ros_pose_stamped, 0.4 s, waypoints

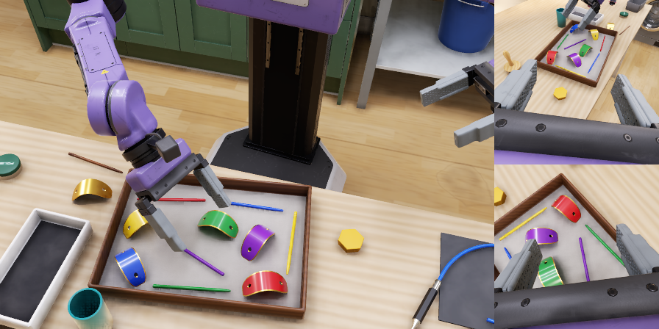R 672 89 127, 24 66 -71, 95 -29 4, 94. L 435 397 241, 55 -77 -33, -83 -54 -13, 94. Camera 1045 309 768, -60 -23 -77, -35 94 0
right_pose: {position: {x: 0.6722, y: 0.0892, z: 0.1266}, orientation: {x: -0.739, y: -0.556, z: -0.317, w: 0.209}}
right_gripper: {position: 0.0940}
left_pose: {position: {x: 0.4348, y: 0.3967, z: 0.2413}, orientation: {x: 0.699, y: -0.422, z: 0.531, w: 0.227}}
left_gripper: {position: 0.0940}

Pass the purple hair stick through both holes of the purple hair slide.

right_pose: {position: {x: 0.6659, y: 0.1084, z: 0.1197}, orientation: {x: -0.747, y: -0.542, z: -0.311, w: 0.225}}
left_pose: {position: {x: 0.4345, y: 0.3964, z: 0.2418}, orientation: {x: 0.699, y: -0.422, z: 0.532, w: 0.227}}
